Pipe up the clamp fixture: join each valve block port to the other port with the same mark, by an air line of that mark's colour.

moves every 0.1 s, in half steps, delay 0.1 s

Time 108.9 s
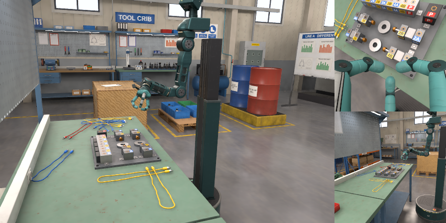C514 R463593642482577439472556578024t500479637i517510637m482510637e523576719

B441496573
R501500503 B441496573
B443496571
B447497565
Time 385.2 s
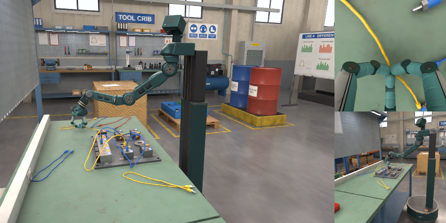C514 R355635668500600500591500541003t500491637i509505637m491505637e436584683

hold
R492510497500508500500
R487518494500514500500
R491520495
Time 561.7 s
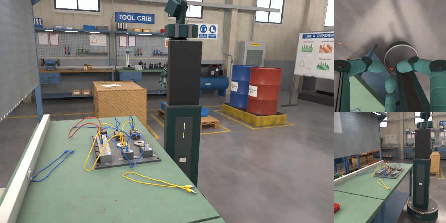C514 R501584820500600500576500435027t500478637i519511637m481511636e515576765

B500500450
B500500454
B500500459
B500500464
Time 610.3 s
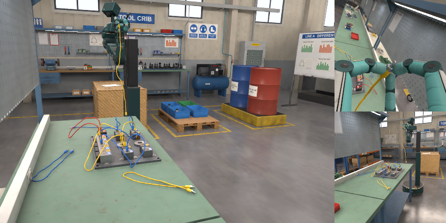C514 R415462716485509402401500515012t500483635i511507635m490506635e403523779

R572526427509500499500i494491494m501492497
R563524418509500499500i494491493m501492496
R552520412507498498500i494491493m501492496
R543516407503498497500i494491493m501492496
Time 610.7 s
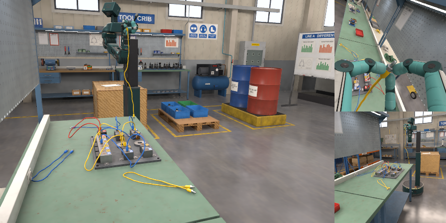C514 R431468700484516402401499516012t500483635i511507635m490506635e409521781

R535512400i494491494m501492497
R527508397i494491494m501492497
R522504396500498500500i494491493m501492496
R516502408i494491493m501492496
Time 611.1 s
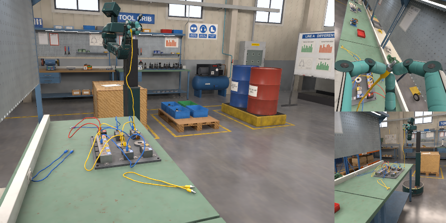C514 R440471678485517403401500516012t500483635i511507635m490506635e409511778

R507500429i494491493m501492496
R501498458i494491494m501492497
R497494484i494491494m501492497
Ri494491493m501492496
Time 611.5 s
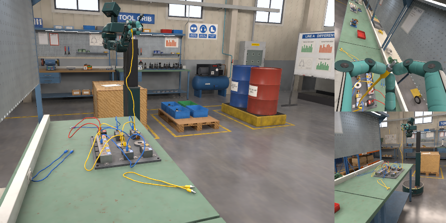C514 R442472665485517403401500515012t500483635i511507635m490506635e408497774

Ri494491493m501492496
Ri494491493m501492496
Ri494491493m501492496
Ri494491494m501492497
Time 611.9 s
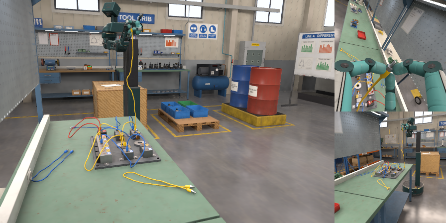C514 R442471665486517403401500515012t500483635i511507635m490506635e407496774

R498498499i494491494m501492497
R497498501i494491493m501492496
Ri494491493m501492496
Ri494491493m501492496
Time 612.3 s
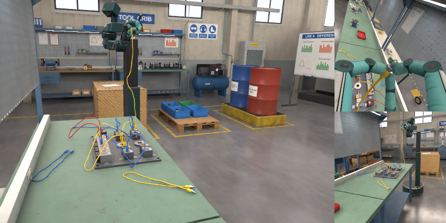C514 R442471665486517403401500515012t500483635i511507635m490506635e407496774

Ri494491494m501492497
Ri494491494m501492497
Ri494491493m501492496
Ri494491493m501492496
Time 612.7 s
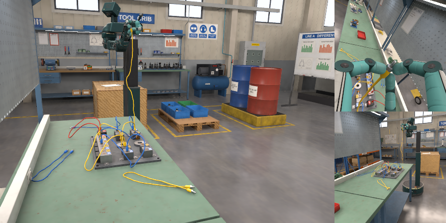C514 R442471665486517403401500515012t500483635i511507635m490506635e407496774

Ri494491493m501492496
Ri494491494m501492497
Ri494491494m501492497
Ri494491493m501492496
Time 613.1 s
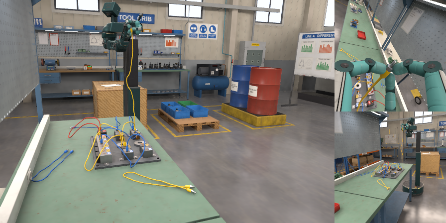C514 R442471665486517403401500515012t500483635i511507635m490506635e407496774

Ri494491493m501491496
Ri494491493m501491496
Ri494491493m501492496
Ri494491493m501492496
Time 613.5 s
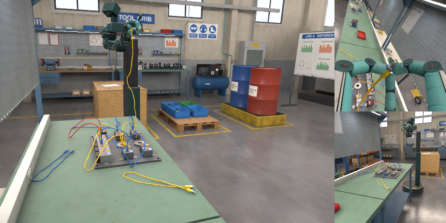C514 R442471665486517403401500515012t500483635i511507635m490506635e407496774

Ri494491493m501492496
Ri494491494m501492497
Ri494491494m501492497
Ri494491494m501492497
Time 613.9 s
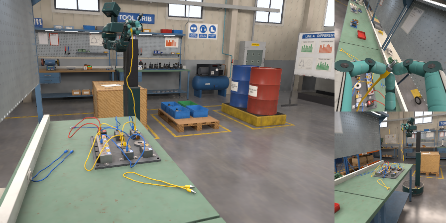C514 R442471665486517403401500515012t500483635i511507635m490506635e407496774

Ri494491493m501491496
Ri494491493m501491496
Ri494491493m501491496
Ri494491493m501491496
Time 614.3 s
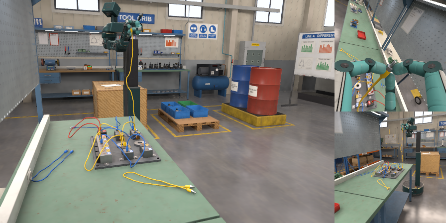C514 R442471665486517403401500515012t500483635i511507635m490506635e407496774

Ri494491493m501491496
Ri494491493m501491496
Ri494491493m501491496
Ri494491493m501491496
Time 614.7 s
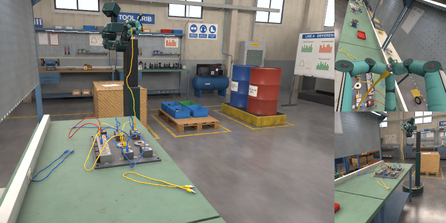C514 R442471665486517403401500515012t500483635i511507635m490506635e407496774

Ri494491493m501491496
Ri494491493m501491496
Ri494491493m501491496
Ri494491493m501491496
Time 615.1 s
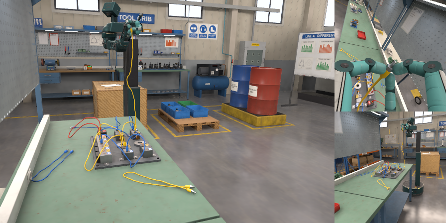C514 R442471665486517403401500515012t500483635i511507635m490506635e407496774

Ri494491493m501491496
Ri494491493m501491496
Ri494491493m501491496
Ri494491493m501491496
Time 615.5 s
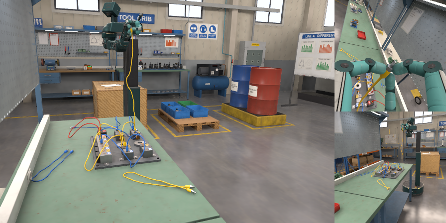C514 R442471665486517403401500515012t500483635i511507635m490506635e407496774

Ri494491493m501491496
Ri494491493m501491496
Ri494491493m501491496
Ri494491493m501491496
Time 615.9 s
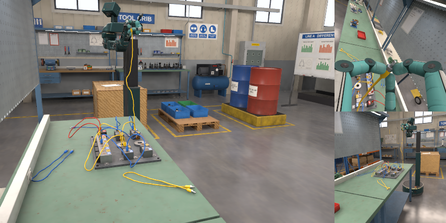C514 R442471665486517403401500515012t500483635i511507635m490506635e407496774

Ri494491493m501491496
Ri494491493m501491496
Ri494491493m501491496
Ri494491493m501491496
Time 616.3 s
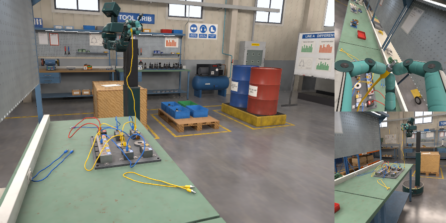C514 R442471665486517403401500515012t500483635i511507635m490506635e407496774

Ri494491493m501491496
Ri494491493m501491496
Ri494491493m501491496
R491494503500502500500i494491493m501491496
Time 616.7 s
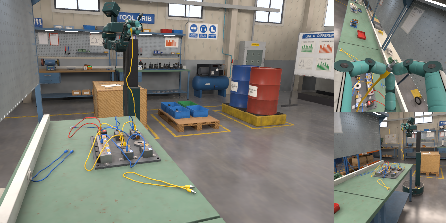C514 R442471665486517403401500515012t500483635i511507635m490506635e407496774

R472482508500504500500i494491493m501491496
R451474513501506498500i494491493m501491496
R437478517501506498500i494491493m501491496
R435488519502504501500i494491494m501491497
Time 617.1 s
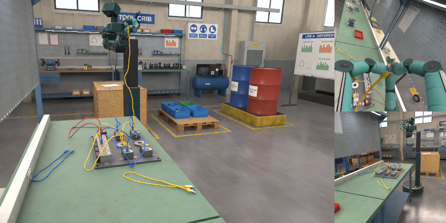C514 R434467667483517403402501518012t500483635i511507635m490506635e405498773

R442502517504504501500i494491494m501491497
R453520514504506499500i494491493m501491496
R473540510507506498500i494491494m501491496
R496560513509506497500i494491494m501491496
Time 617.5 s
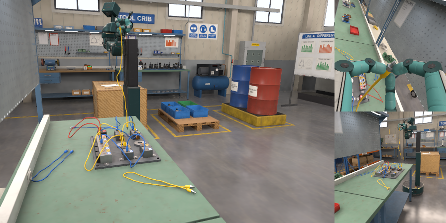C514 R423470670479520404402500521011t500483635i511507635m490506635e400505772

R517582525511508497500i494491494m501491496
R529596535513512498500i494491493m501491496
R534598538514514496500i494491493m501491496
R534596543512512496500i494491493m501491496
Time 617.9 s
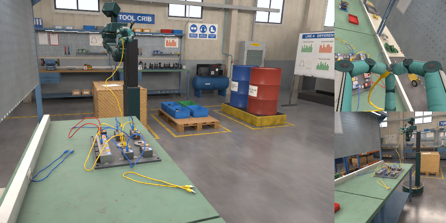C514 R426489676473529408404500528011t500483635i511507635m490506635e403516776

R535594547512512496500i494491494m501491496
R534592551514514496500i494491494m501491496
R532588555512514496500i494491494m501491496
R532588561513514494500i494491493m501491496
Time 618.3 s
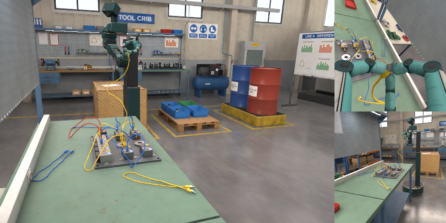C514 R433510687466539414407500537011t500483635i511507635m490506635e408528785

R529586564513514494500i494491493m501491496
R525586565513514494500i494491493m501491496
R519586565513514494500i494491494m501491496
R511588563513514494500i494491494m501491496
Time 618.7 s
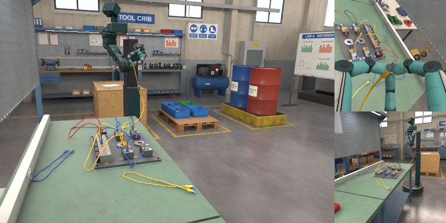C514 R439529701460548422411500546011t500483635i511507635m490506635e412539795

R503590560513514494500i494491493m501491496
R496592558513516492500i494491493m501491496
R489594553514516490500i494491493m501491496
R482596549516516489500i494491494m501491496
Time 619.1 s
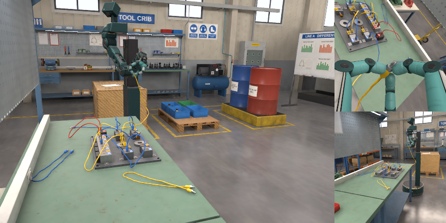C514 R439550715455558432417501556011t500483635i511507635m490506635e411548804

R475596544516516489500i494491494m501491496
R467596537516518489500i494491493m501491496
R459596529515518486500i494491493m501491496
R453598520516518484500i494491493m501491496
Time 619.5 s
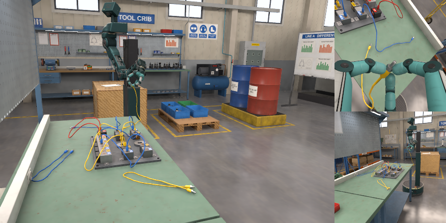C514 R432571724452569446425500566011t500483635i511507635m490506635e406556811

R448596510518516483500i494491494m501491496
R443594500518516483500i494491494m501491496
R440592491517518480500i494491493m501491496
R436592483518518477500i494491493m501491496
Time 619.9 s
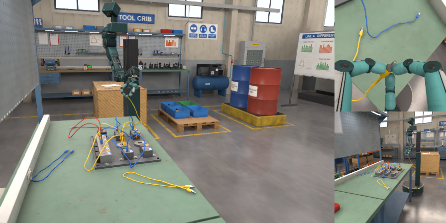C514 R421593726456581462434500575011t500483635i511507635m490506635e397562813

R436588477518516477500i494491493m501491496
R437588473516516476500i494491493m501491496
R438586471515516473500i494491493m501491496
R440590472515516473500i494491493m501491496
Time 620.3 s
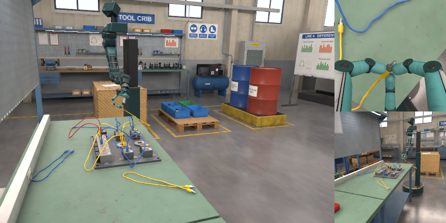C514 R407613721468592479445499583011t500483635i511507635m490506635e389562808

R442592470513516475500i494491493m501491496
R450586473512516477500i494491493m501491496
R463568479509512480500i494491493m501491496
R475544487504508487500i494491493m501491496
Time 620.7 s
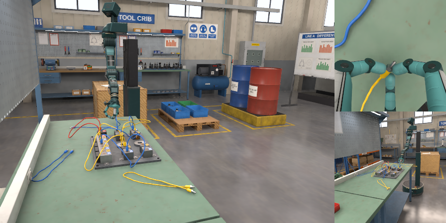C514 R396633715484598493455499589011t500483635i511507635m490506635e382557798

R489520496i494491493m501491496
R497504501i494491493m501491496
Ri494491493m501491496
Ri494491493m501491496
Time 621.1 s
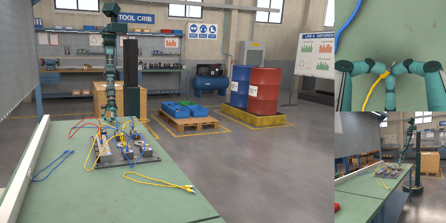C514 R394637714487599494457500590011t500483635i511507635m490506635e381552792

Ri494491493m501491496
Ri494491493m501491496
Ri494491493m501491496
R502500501i494491493m501491496
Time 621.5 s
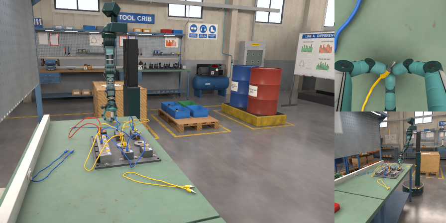C514 R394637714487599494457500590011t500483635i511507635m490506635e381552792

Ri494491493m501491496
Ri494491493m501491496
Ri494491493m501491496
Ri494491493m501491496
R493506502501500496500i494491493m501491496
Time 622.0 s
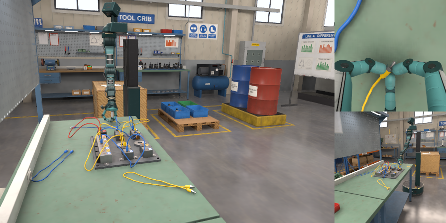C514 R394637714487599494457500590011t500483635i511507635m490506635e381552792

R485512506503502492500i494491493m501491496
R485512506i494491493m501491496
R494510504501500498500i494491493m501491496
R499506502i494491493m501491496
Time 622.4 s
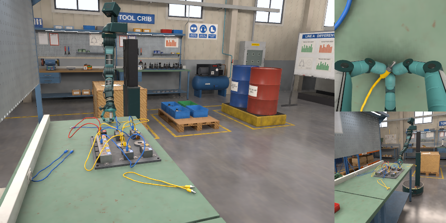C514 R392639715491599495458500591011t500483635i511507635m490506635e379552792

Ri494491493m501491496
Ri494491493m501491496
Ri494491493m501491496
Rt500510494i494493494m501494496
Rt500504498i498496498m500497499
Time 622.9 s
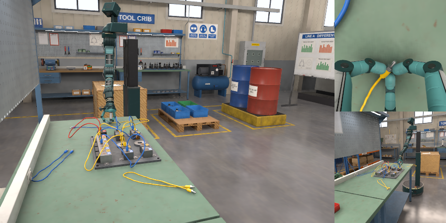C514 R392640715491599495458500591011t500483635i511507635m490506635e379552792

R500500500t500499500i501500500m499500500
Rt500499500
Rt500499499i501501499m498501500
Rt500498499i502501499m497502500
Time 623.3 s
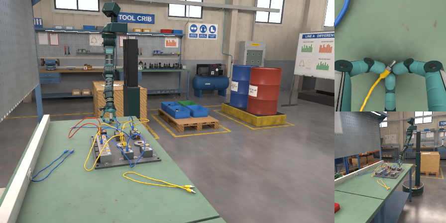C514 R392640715491599495458500591014t500481636i513507636m489506635e379552792

Rt500498499i503501499m497502500
Rt500498500i503502500m497502500
Rt500500501i503502501m496502501
Rt500501501
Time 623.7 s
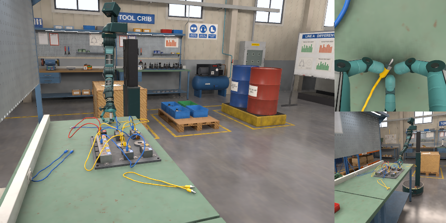C514 R392640715491599495458500591020t500479635i515509635m486508635e379552792

R500498500i502501501
R503474499m498501501
R503444497
R493420502501502498500
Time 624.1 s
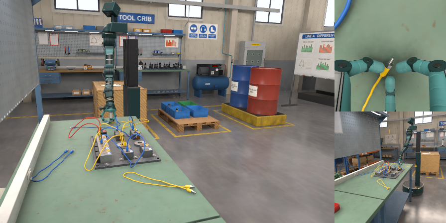C514 R392638715491599495458500591023t500480636i517510636m483510636e379553793

R482408511499504497500
R465408518496504499500
R436414527494508498500
R412428536493510496500
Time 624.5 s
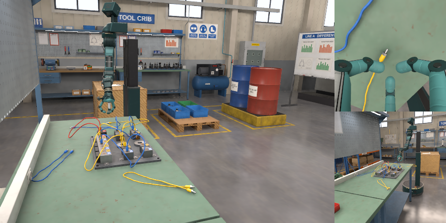C514 R388619717492599494460503592024t500480636i518510636m482510636e375561802

R396448546493512496500
R388464554492512497500
R388476558492512497500
R390484560492514497500
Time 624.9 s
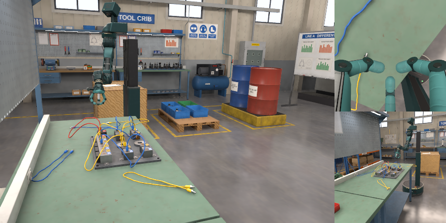C514 R367606726494599488468510594024t500480636i518510636m482510636e367568813

R389488562494514498500
R391492563494514498500
R392494566492514499500
R395496571490514499500
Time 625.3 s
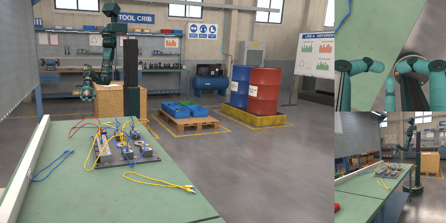C514 R342603739495598483478516596024t500480636i518510636m482510636e360572825

R399496576492516499500
R402496579492516499500
R405496583490516499500
R410496588490518499500
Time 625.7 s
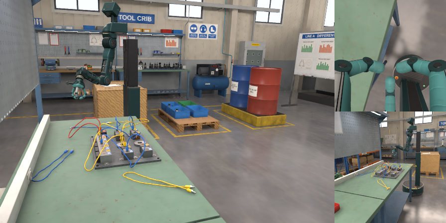C514 R319602755494597476489524597024t500480636i518510636m482510636e357574836

R417496597490518499500
R424496601489518501500
R433496606489520501500
R442498612490520499500
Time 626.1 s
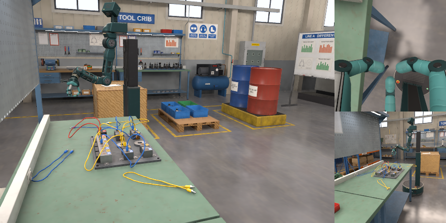C514 R301601775492594468503532595024t500480636i518510636m482510636e358575844

R451500617490520499500
R460502622489520501500
R472504623489520501500
R484504625490520499500
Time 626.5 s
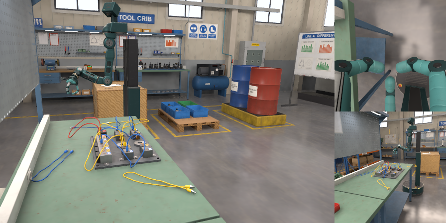C514 R289600801487591461517541590024t500480636i518510636m482510636e361576849

R492506626490520499500
R499508626490518499500
R504508628492516499500
R509508627494514500500
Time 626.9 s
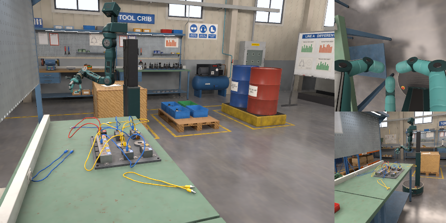C514 R286601828481587454529550582024t500480636i518510636m482510636e364576851

R512508628494514498500
R514508616496512499500
R512506592498506499500
R507504561501502498500
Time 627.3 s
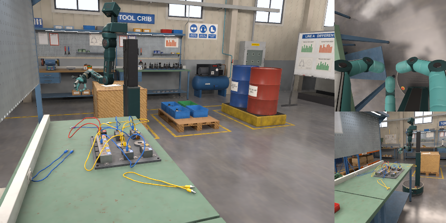C514 R288602855475584451537554575024t500480636i518510636m482510636e360575856

R502502526
R501502504501500498500
hold
hold
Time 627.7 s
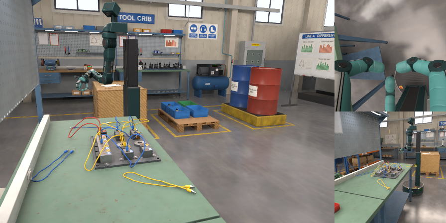C514 R289603863475584451538555575024t500480636i518510636m482510636e358575860

B499500499
B497500496
B492500490
B487500483
